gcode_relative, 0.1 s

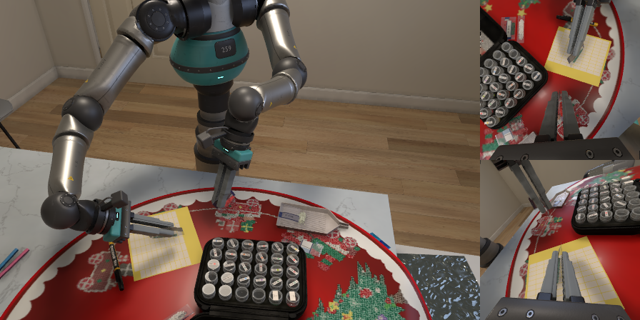R 387 -352 51, 15 80 -58, 82 -43 -38, 7. L 413 -232 98, 5 -34 -94, -99 -15 0, 7. Camera 969 -541 694, -66 44 -61, 55 83 -1

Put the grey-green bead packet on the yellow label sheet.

T1 G91 G1 X-0.7 Y-0.8 Z-1.1 A1.5 B2.7 C-2.6 S4.4
T2 G91 G1 X0.4 Y0.8 Z0.8 A0.0 B0.0 C0.0 S5.4
